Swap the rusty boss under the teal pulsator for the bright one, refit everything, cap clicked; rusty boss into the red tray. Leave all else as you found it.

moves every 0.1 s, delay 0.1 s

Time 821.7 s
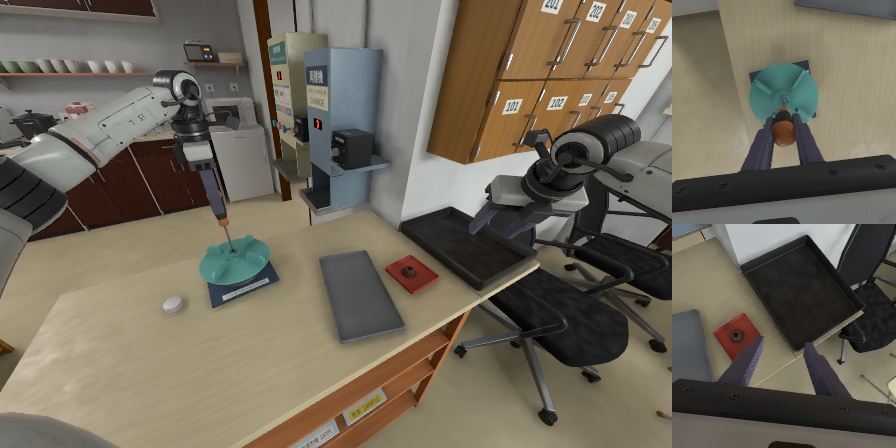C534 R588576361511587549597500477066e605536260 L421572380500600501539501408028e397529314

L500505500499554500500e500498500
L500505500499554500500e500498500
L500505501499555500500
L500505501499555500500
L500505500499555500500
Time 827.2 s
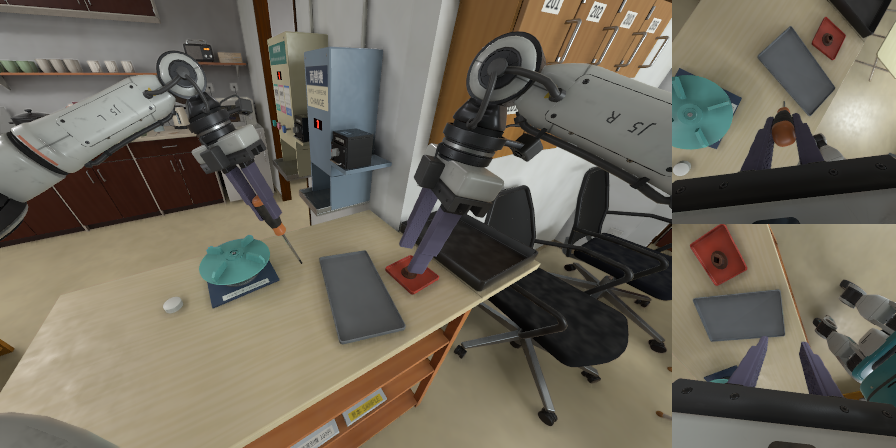C534 R530564326480598501498500400052e588523271 L465563356538592500587464466028e390530308

R500500500 L544505476496494488500
L544505477496494489500
L544506478496494489500
L544507477496494488500
L544507477495494488500
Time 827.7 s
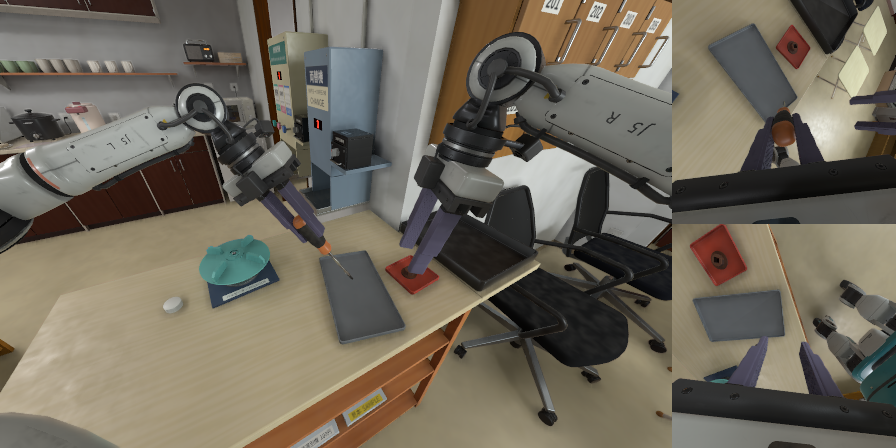C534 R530564326480598501498500400052e588523271 L489566343557582499581444480028e389533308

L544507478495495489500
L543507479495495489500
L540507480496495490500
L535506482496496491500e511503508
L525504488497498494500e508499506
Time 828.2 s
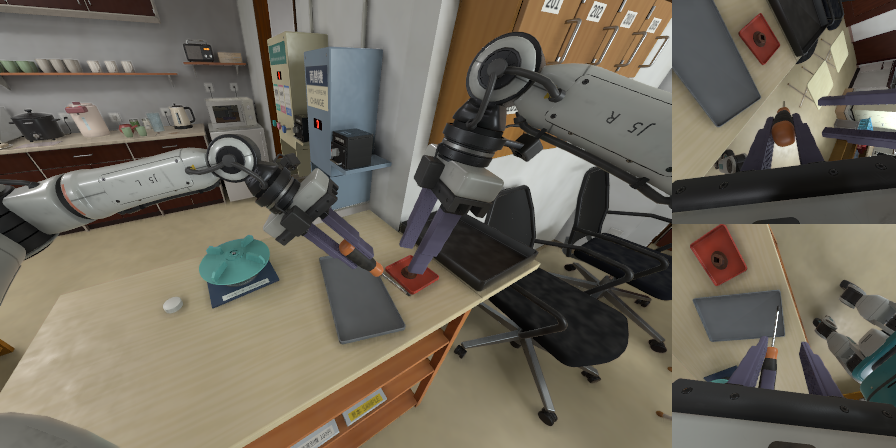C534 R530564326480598501498500400052e588523271 L513571330572569499569428494028e393537311

L515503493499499496500e506501504
L507501497499499498500
hold
hold
hold
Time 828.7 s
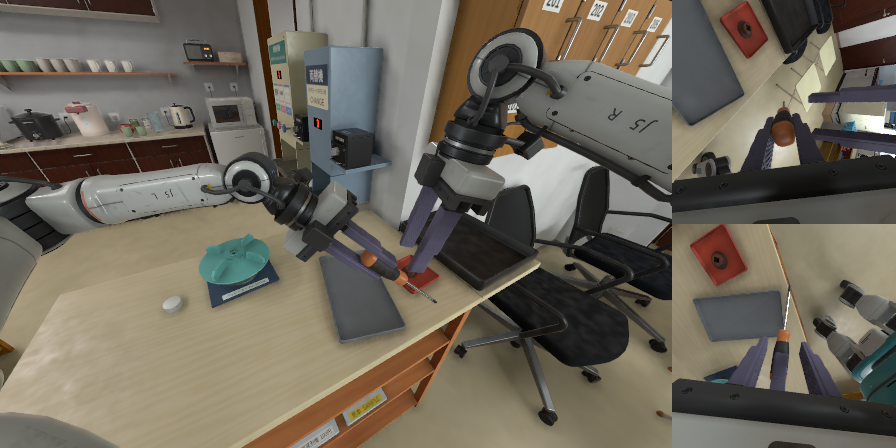C534 R530564326480598501498500400052e588523271 L520571326577564499564423499028e396537313

R499504500
R498509500
R497516501
R496521501
R495524501
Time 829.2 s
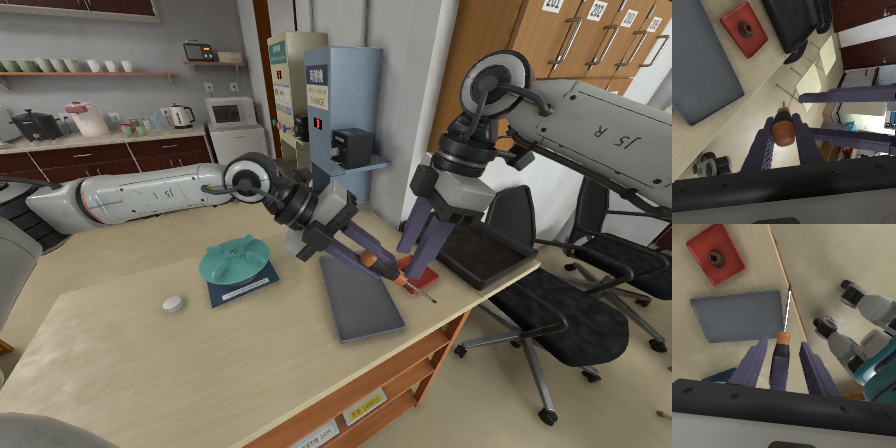C534 R529569326481598501498500400052e588525271 L520571326576564499564424499028e396537313

R496523500500499500500
R497517501
R498511500
R499505500
R500502500
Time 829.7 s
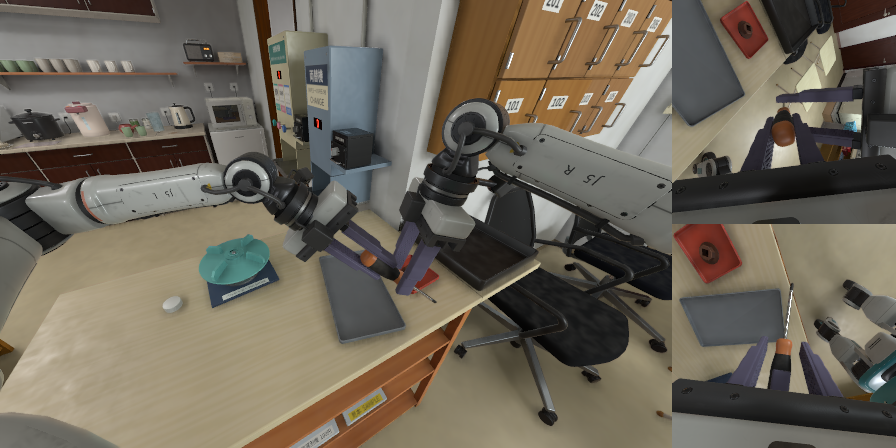C534 R527578327480598500499500400052e588530272 L520571327576564499564424499028e396537313

hold
R500500500500500500460
R500500500500500500460
R500500500500500500460
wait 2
R500499500500500500467
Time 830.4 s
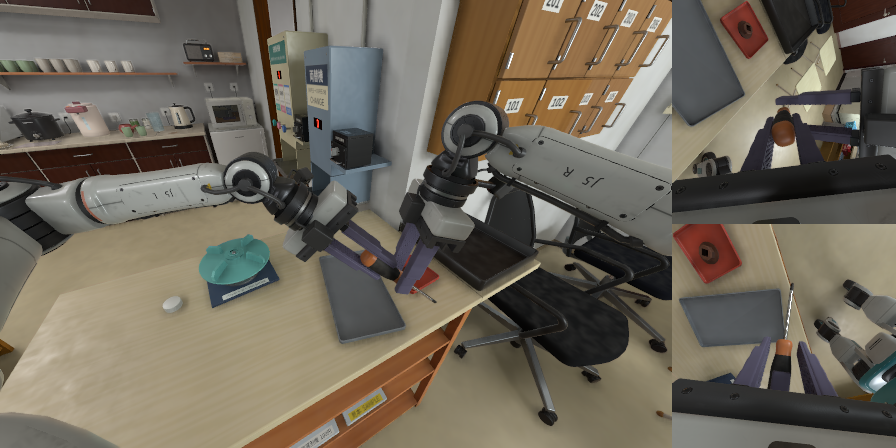C534 R527579327480598501499500400033e588530272 L520571327576564499564424499028e396537313

hold
hold
R500500500
hold
hold
L500500500500500500520
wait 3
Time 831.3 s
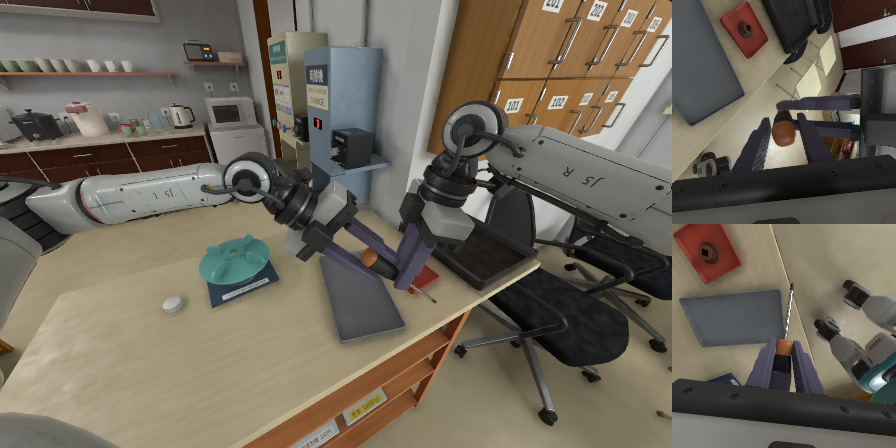C534 R527579327480598501499500400026e588530272 L520571327576564499564423499048e396537313

L498498500
L494495500
L487490500
L480483500
L473481501501499501500
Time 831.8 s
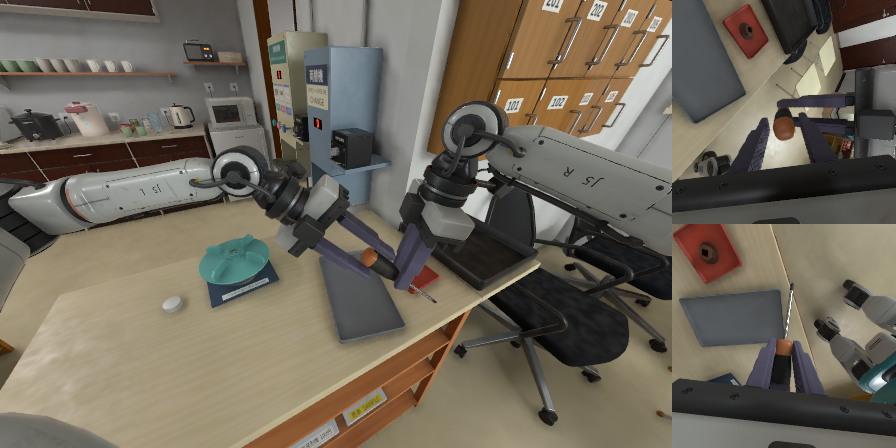C534 R527579327480598501499500400026e588530272 L516568327576564499564423499048e393537311

L468483503501499502500
R500500501500499499500 L463491507502498504508
R500501502501497499500 L458502512503496507500
R499503505502494498500 L454512515504494509500
R499506508503490497500 L452517517504493511500
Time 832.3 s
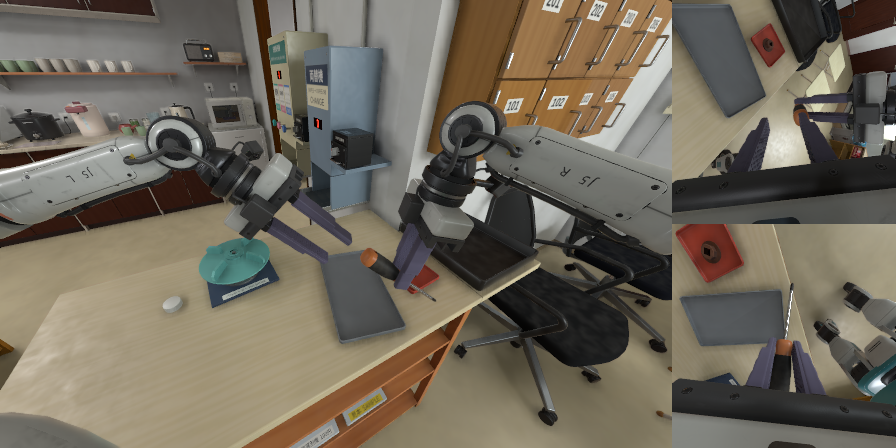C534 R527579327481598501502501400026e588530272 L496564331571570506570429499048e382536301

R499507510504487497500 L451519518504493511500
R500508511505485496500 L451519519505494511500
R500508511506484496500 L451519517505494512500
R499508512506484496500 L450518515504493512500
R499508512506484496500 L450518514504493511500
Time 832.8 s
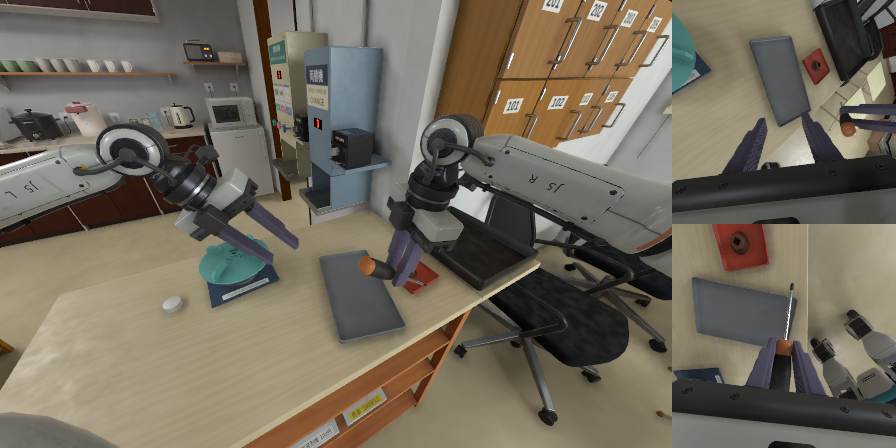C534 R527583333488599505529509405026e584531274 L469574340554582520583445504056e372537288

R499508512505484495500 L449518513505493511500
R499508512505484495500 L449518512505493512500
R499508512506484496500 L449518511505493512500
R499508512506484496500e499502500 L448519509505492512500e492503475
R499508512506485496500 L447518508505492512500e492503474
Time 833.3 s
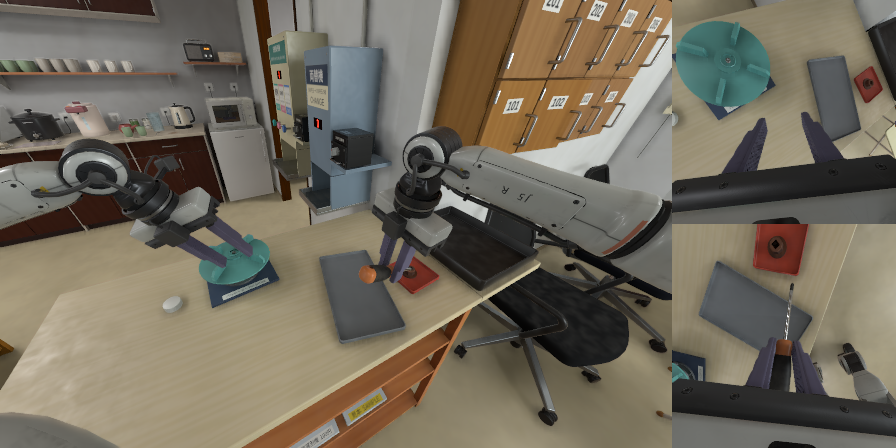C534 R526588340493599513558514420026e580532276 L440584347532589534592463511056e366538274

R499507512505485496500 L447518507505493512500e493501474
R499507512505484496500 L447519505505493512500e494499475
R499508512506484496500 L448518504506492512500e495500476
R498508512506484496500 L449520502505492512500
R498508512505484496500 L452524501505493512500
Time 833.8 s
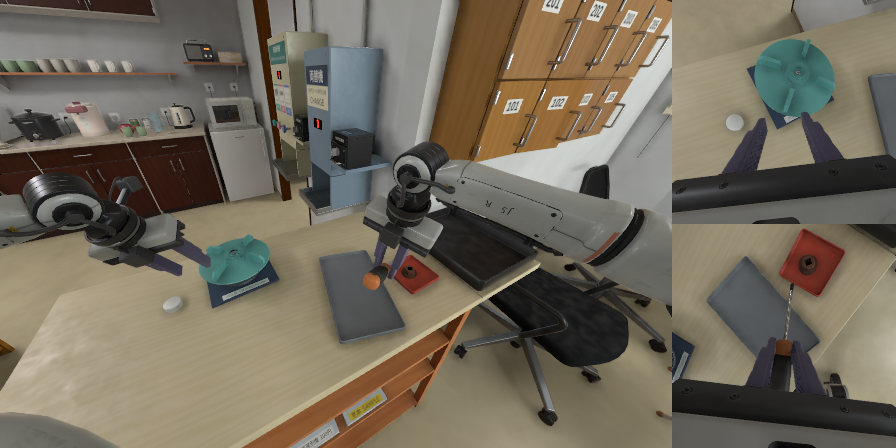C534 R526593347496598521581516443026e578533277 L411595350506589546596482522056e363539260

R499508512505484496500 L457529501505493511500
R499508513506484496500 L463533500504494509500
R498507512506485496500 L468535499503495508500
R498507512505485495500 L476530499503496506500e500500500
R498508512505484495500 L485520500502497504500e500503502
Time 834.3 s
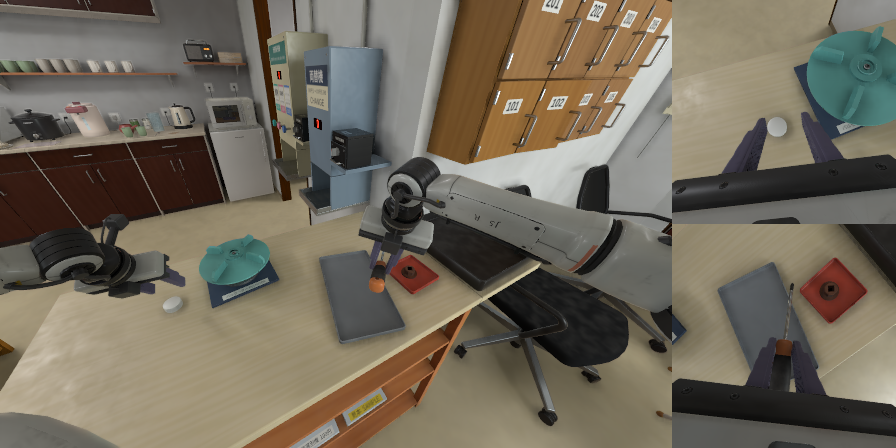C534 R524597353496595530595513472026e577536277 L390612350485584551595497532056e363536253

R498508512506484496500 L492510500
R498508512506484496500 L497504500500500501500
R498509512505484496500 L499501499500500501500
R498511512505484496500
R498514511505485496500 L501500500
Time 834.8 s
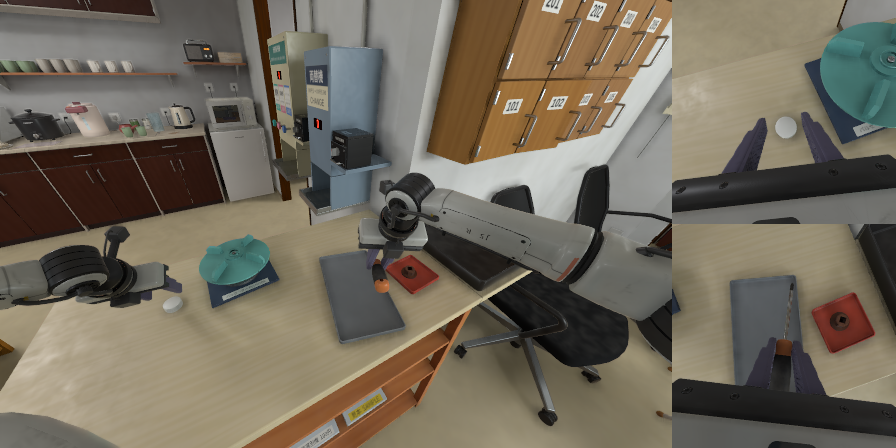C534 R523602360494592538600505504026e576539277 L386616350481583553594500534056e363537253

R498517509505488497500
R498521507504491498500
R499527504502495499500
R500530502501497500500
R500531500500499500500
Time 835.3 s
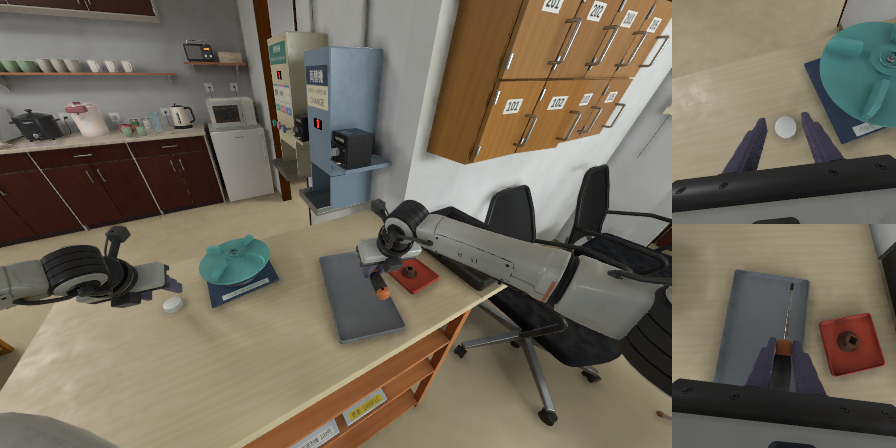C534 R522615364490590542598500522026e576545277 L387616350481583552594500534056e363537253

R500528500
R499523500
R501516500
R500509499
R500503500500500500517
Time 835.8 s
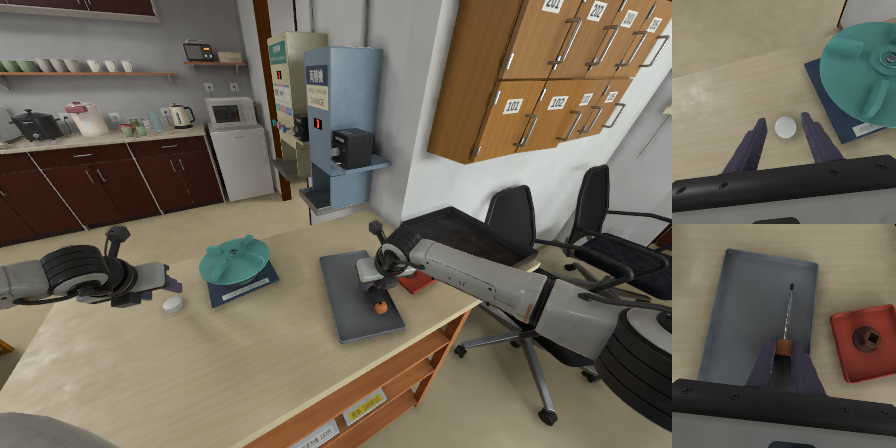C534 R523627364490590542598500522026e574553277 L387616350481583552594500534056e363537253

hold
R500500500
hold
hold
hold
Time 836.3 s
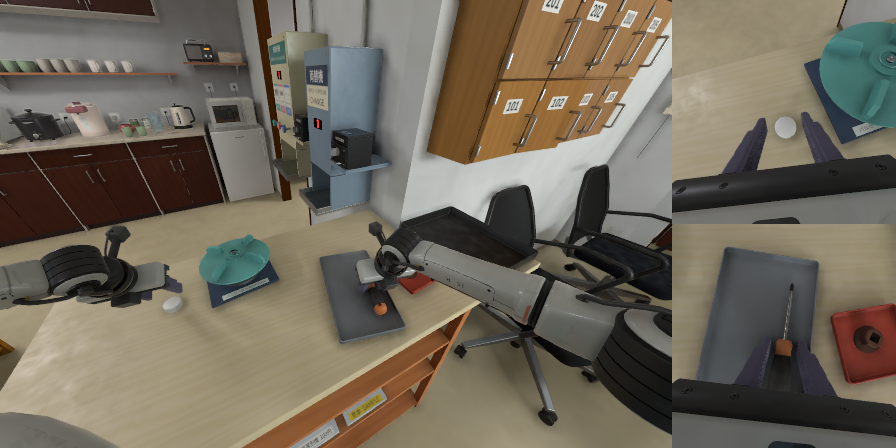C534 R523628364490590542598500522043e574553277 L387616350481583553594500534056e363537253

hold
hold
R500496500 L499504500
R500491500 L499510501
R500484499 L500517501
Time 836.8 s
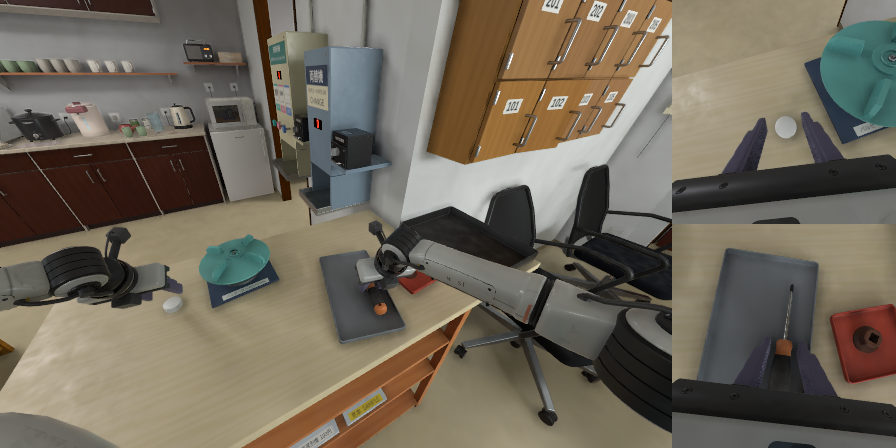C534 R523626364490590542598500522043e574553277 L386617350481583552594500534056e363537253

R501478498500500500540 L500520501
R502473494500500500540 L499520501
R502470490500500500540 L500517500
R503468485500500500540 L500512500
R504468482500500500540 L500506500500500500460
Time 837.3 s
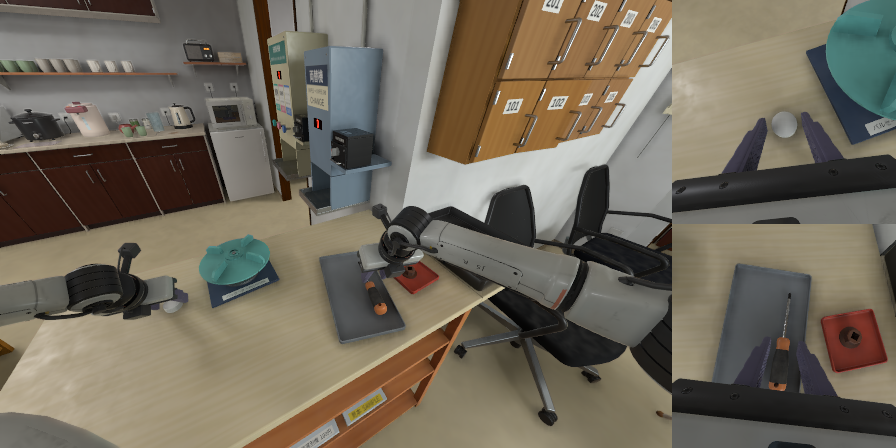C534 R523612361490590542598500522049e579546276 L386627351481583553594500534056e363537258

R504470482500500500530 L500503500500500500460
R504473484 L500501500500500500460
R503481488
R501489493499500500500
R500495497 L500499500500500500460
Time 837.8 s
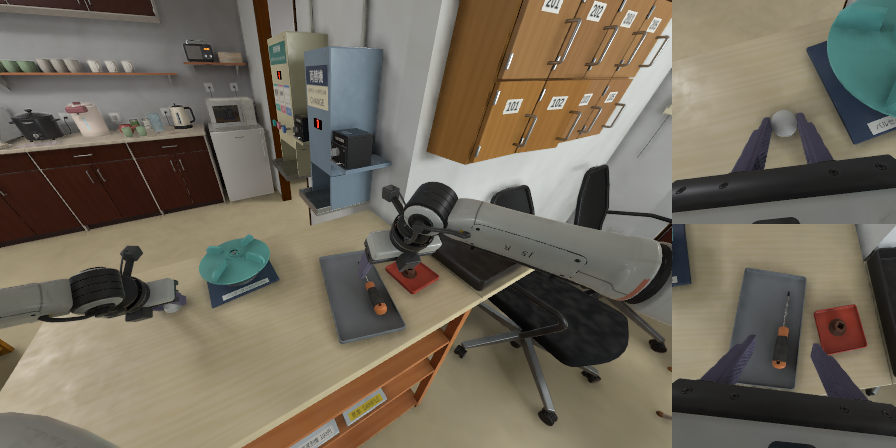C534 R525599352490590543598500522090e587538273 L386629351481583552594500534041e363538259

R500498499 L500499500500500500490
L500500500500500500490
L500500500500500500490
hold
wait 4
L500496500
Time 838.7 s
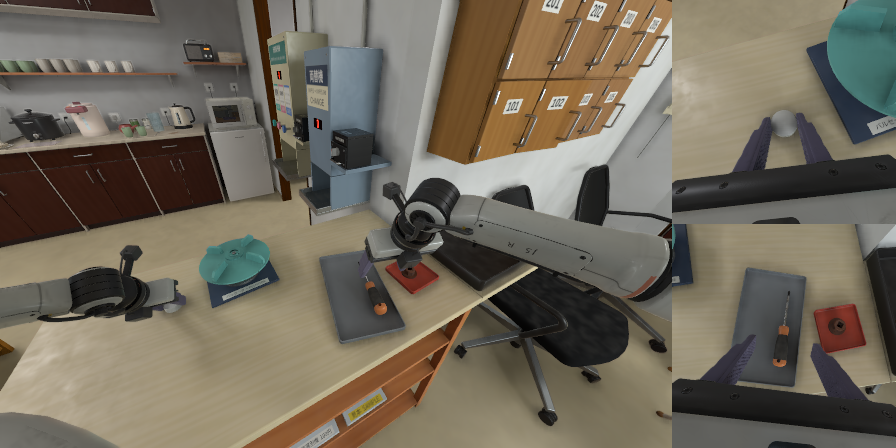C534 R525598352490590542598500522090e587537273 L386628350481583552594500534040e363537259

L500490500
L500481500
L500473500
L500468500e499501486
L501466500
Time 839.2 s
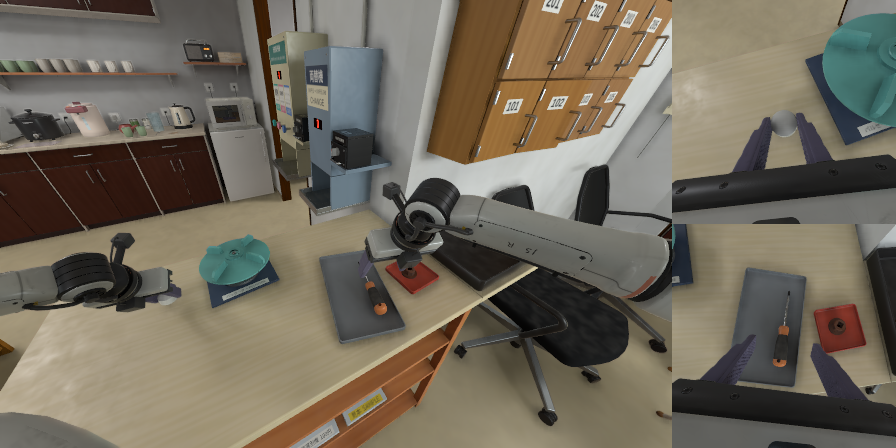C534 R525598352490590542598500522090e587537273 L386619350481583552594500534040e363536255

L503465503
L508466507500501500500
L516470515500503500500
L524476522500504500500
L531485528500505500500
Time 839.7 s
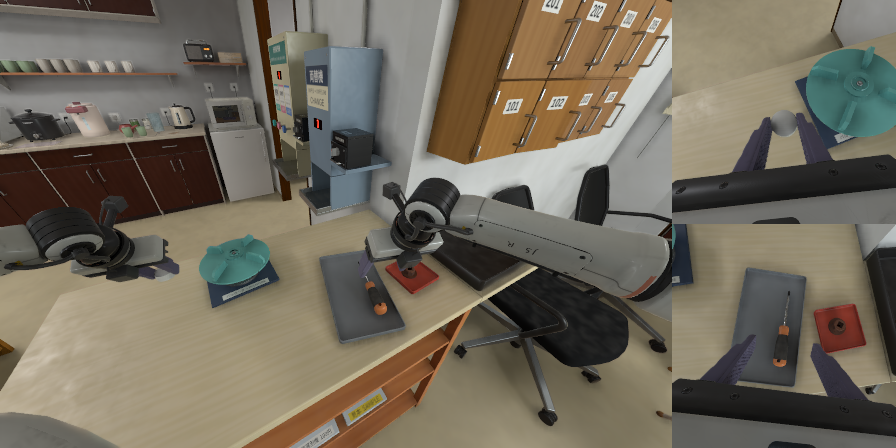C534 R525598352490590542598500522090e587537273 L392600355483583553595500531040e363537255

L536494532500506500500
L538499534501506500500
L538500535501506500500
L536501533501506500500
L533504529500506500500
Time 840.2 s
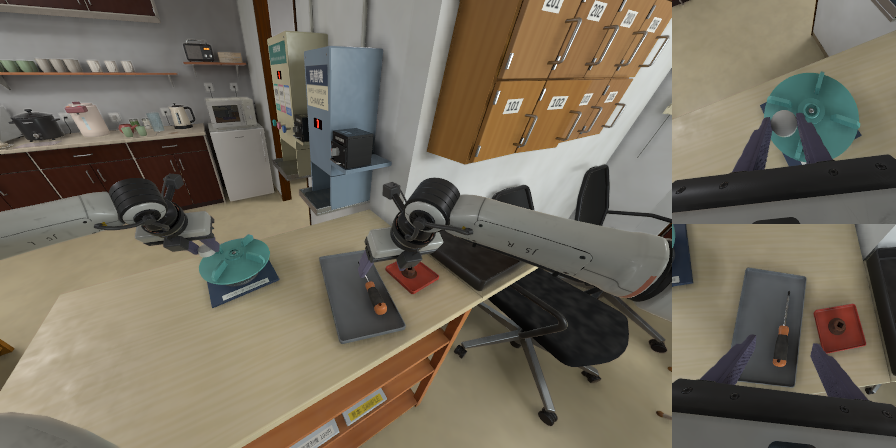C534 R525598352490590542598500522090e587537273 L412598373489583554598500520040e368539278

L525508521500504500500
L515512513501503500500
L506511506
L502508501
L500505499
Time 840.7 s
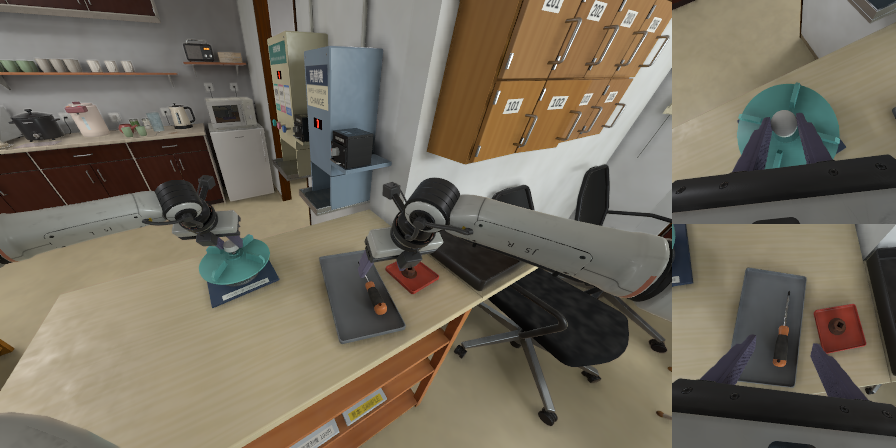C534 R525598352490590542598500522090e587537273 L421603382492583555599500514040e374541291

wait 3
L500500500
L500501500
L500502500
L500504500
L500505500
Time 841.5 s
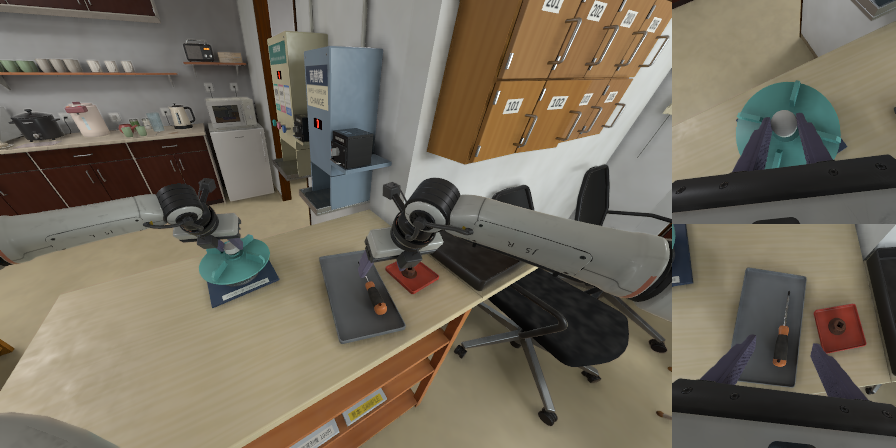C534 R525598352490590542598500522090e587537273 L421604381492583555599500514040e374541291

L500504500
L500504500
L500505500
L500505500
L499505500
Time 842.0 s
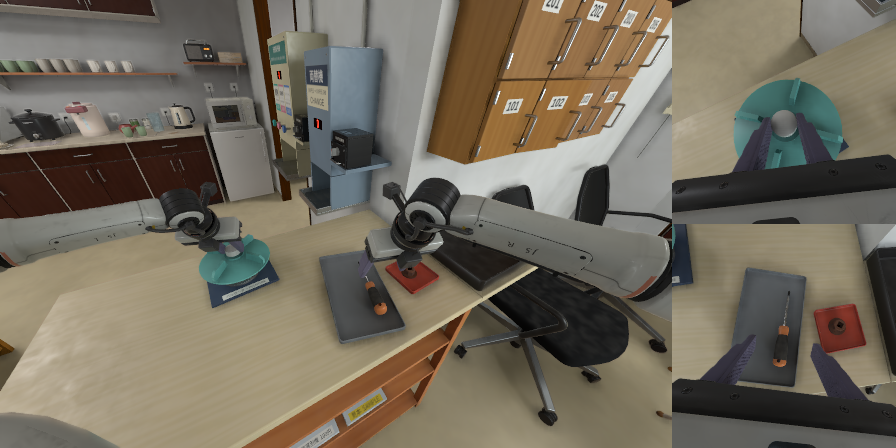C534 R525598352490590542598500522090e587537273 L421607381492583555599500514040e374541291

L500506500
L500508500
R500501501 L499510500
L499512499
L499513499
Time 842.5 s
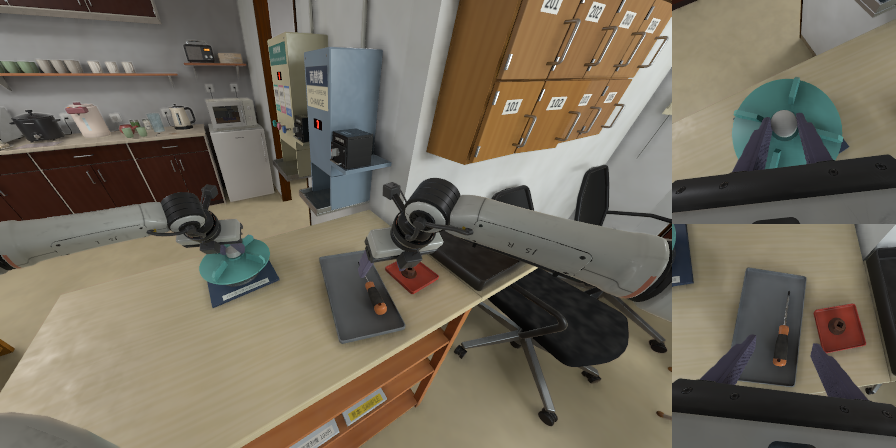C534 R525598352490590543598500522090e587537273 L421607382492582557599500514040e374541291

L499515499
L499517499
L499519499
L499520499
hold
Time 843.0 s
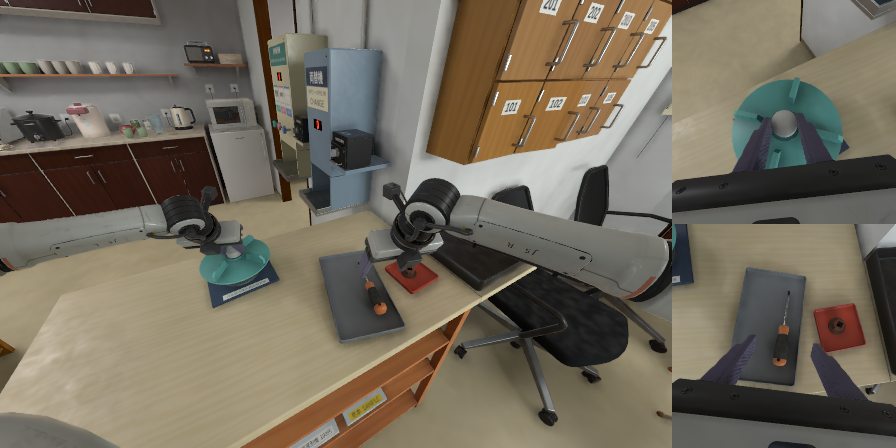C533 R525597352490590543598500522090e587537274 L421607382492581558599500514040e374542291

hold
L499513499
L499506500
L499502501
L499498501
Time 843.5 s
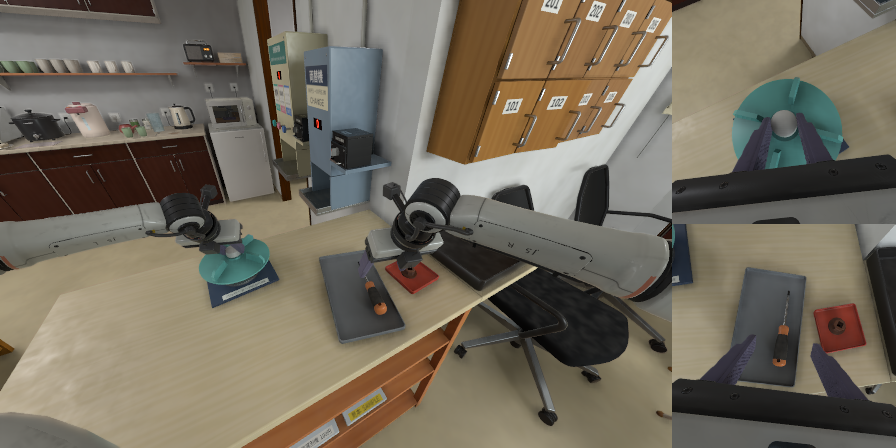C534 R525598352490590542598500522090e587537273 L421607381492582556599500514040e374541291

hold
hold
hold
L500500500500500500500
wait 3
L500500500500500500517
hold
hold
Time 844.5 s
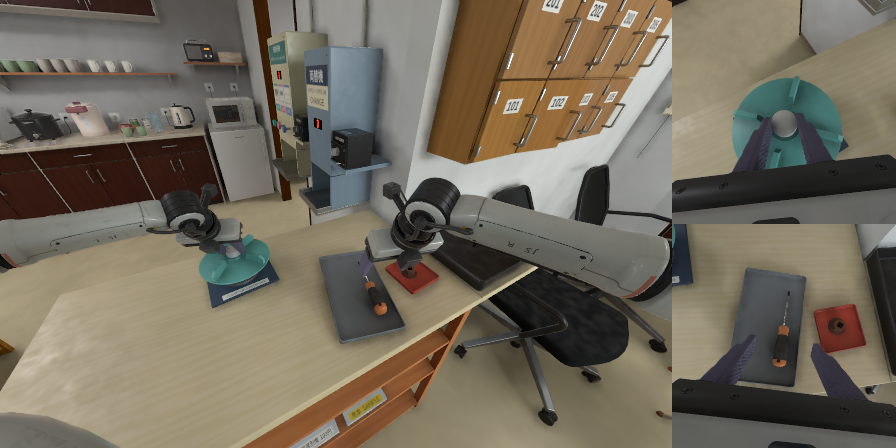C534 R525598352490590542598500522090e587537273 L421607381492583555599500514040e374541291

hold
hold
hold
L500498500
L499494500
L499488500
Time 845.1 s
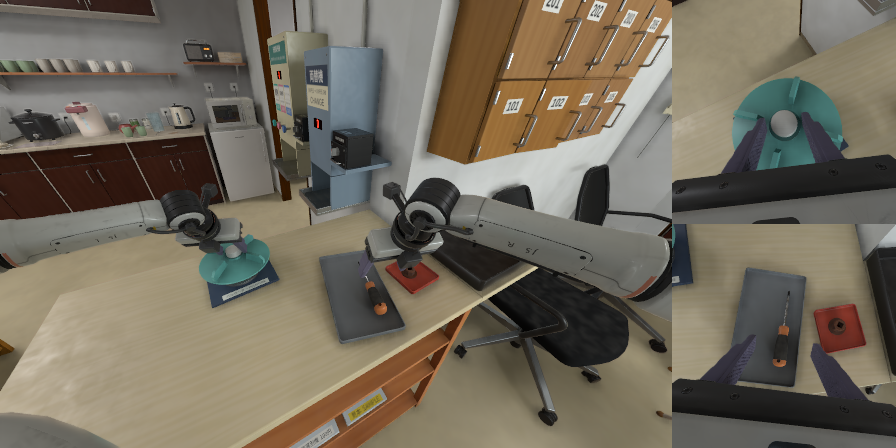C534 R525598352490590542598500522090e587537273 L421607381492583555599500514057e374541291

L500482500
L501476497500500500532
L501472491
L502469486
L503468481
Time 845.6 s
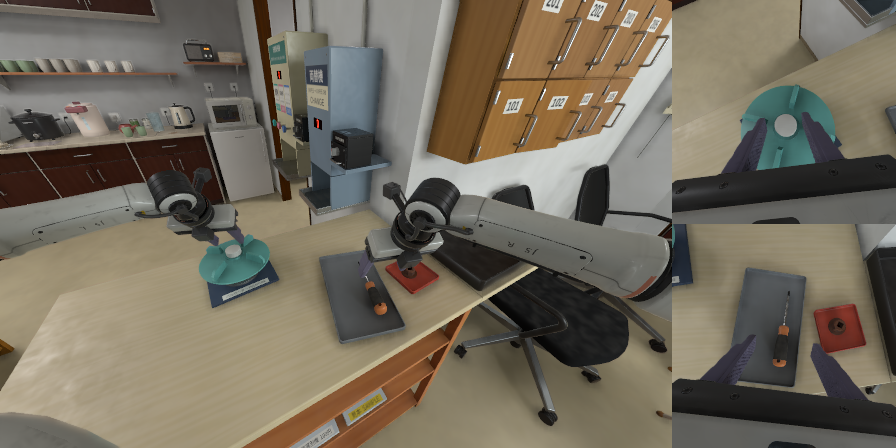C534 R525598352490590542598500522090e587537273 L421596379492583555599500514064e373540289

L503468478
L503471478
L502476482
L502483488
L501490493
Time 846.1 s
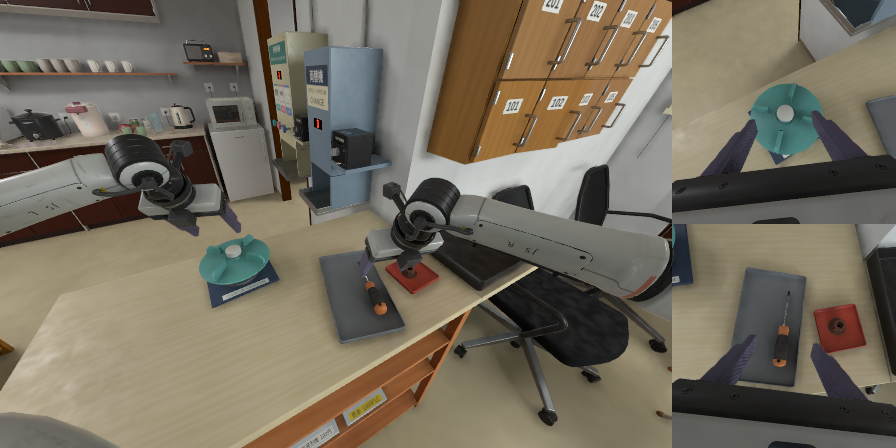C534 R525598352490590542598500522090e587537273 L423579368492583556599500514089e371538285

L501496497
hold
L500500500
hold
hold
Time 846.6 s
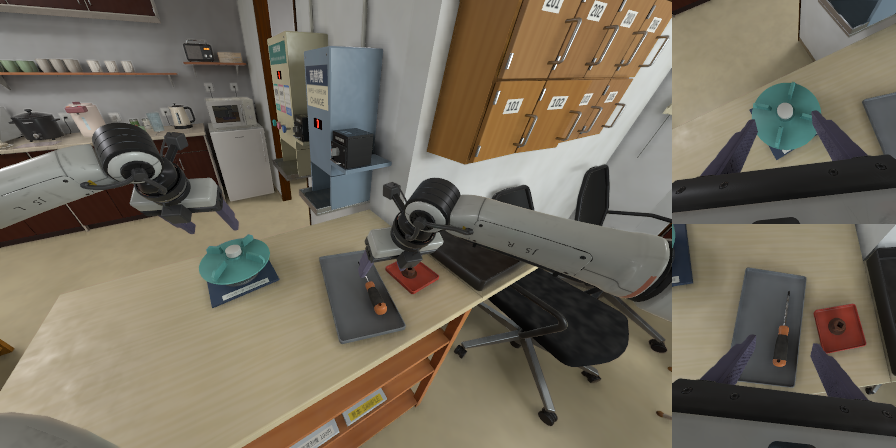C534 R525598352490590542598500522090e587537273 L423577366492583555599500514089e371538284

hold
hold
hold
hold
hold
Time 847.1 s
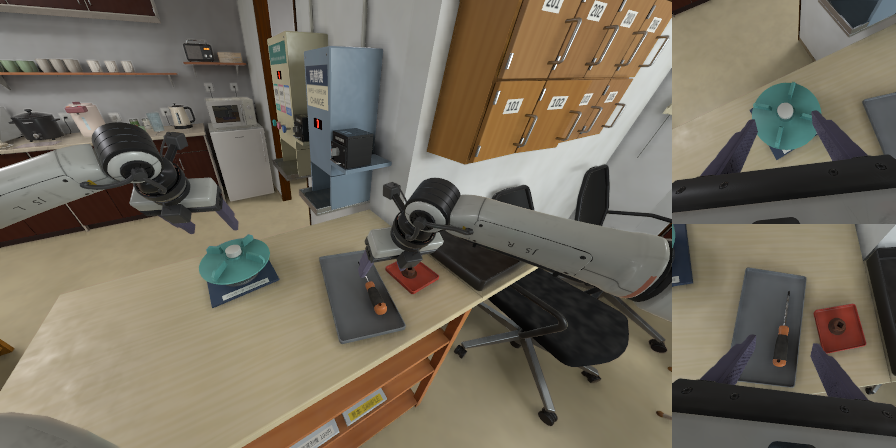C534 R525598352490590542598500522090e587537273 L423577366492583555599500514089e371538284

done
